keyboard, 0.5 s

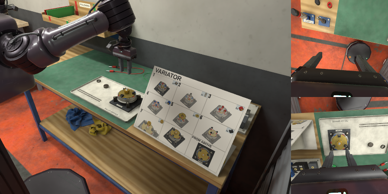R -98 462 928, 0 100 0, -82 0 58, 38. L -793 380 1194, 0 100 0, 86 0 -52, 110. Base. Camera 661, 0 56 83, 100 0 0

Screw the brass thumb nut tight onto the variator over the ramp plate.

esc
